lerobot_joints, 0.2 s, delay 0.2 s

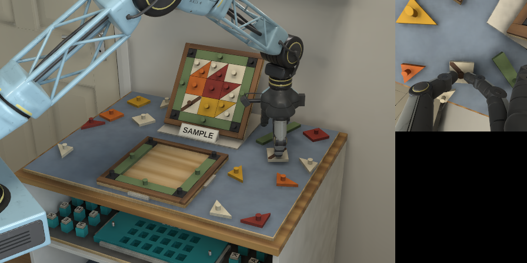R joints 10 50 14 78 -14 53 -46, 861 -21 51, 1 0 -100, 59 81 0, 11, tips 0 -19 176, 30 121 161, 0 15 178, -30 124 158. Torso joints 483. Base. Camera -130 -1101 864, 49 73 -47, 82 -57 -2
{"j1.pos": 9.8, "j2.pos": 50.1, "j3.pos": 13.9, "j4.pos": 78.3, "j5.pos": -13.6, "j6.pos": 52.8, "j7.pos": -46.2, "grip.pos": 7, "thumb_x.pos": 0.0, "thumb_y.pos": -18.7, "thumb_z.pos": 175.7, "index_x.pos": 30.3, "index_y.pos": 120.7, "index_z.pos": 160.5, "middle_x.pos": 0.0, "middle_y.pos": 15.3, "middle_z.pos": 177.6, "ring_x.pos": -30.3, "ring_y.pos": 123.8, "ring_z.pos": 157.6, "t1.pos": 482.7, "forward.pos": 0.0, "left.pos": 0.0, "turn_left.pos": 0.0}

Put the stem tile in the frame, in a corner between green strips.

{"j1.pos": 11.2, "j2.pos": 45.0, "j3.pos": 14.0, "j4.pos": 82.9, "j5.pos": -12.6, "j6.pos": 53.0, "j7.pos": -45.3, "grip.pos": 0, "thumb_x.pos": 0.0, "thumb_y.pos": -15.2, "thumb_z.pos": 175.0, "index_x.pos": 30.3, "index_y.pos": 116.5, "index_z.pos": 164.4, "middle_x.pos": 0.0, "middle_y.pos": 12.0, "middle_z.pos": 176.1, "ring_x.pos": -30.3, "ring_y.pos": 110.7, "ring_z.pos": 167.9, "t1.pos": 482.9, "forward.pos": 0.0, "left.pos": 0.0, "turn_left.pos": 0.0}
